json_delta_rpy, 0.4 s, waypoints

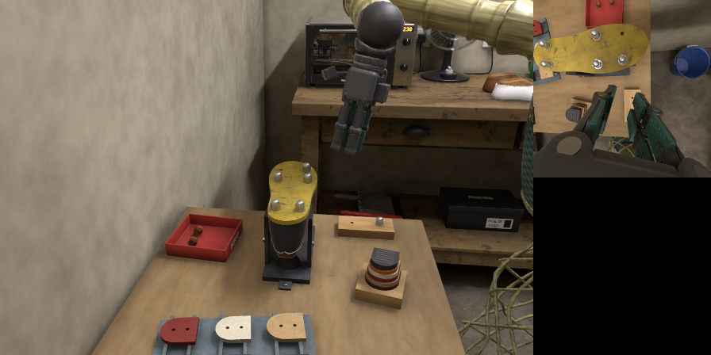R 552 38 215, 20 13 -97, -27 -95 -18, 30. Camera 547 927 535, 18 -89 -41, -98 -19 -2

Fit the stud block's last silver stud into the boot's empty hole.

{"arm": {"position": {"x": -75.3, "y": -16.0, "z": -51.1}, "rotation": {"roll": -7.5, "pitch": 11.4, "yaw": 18.0}}}
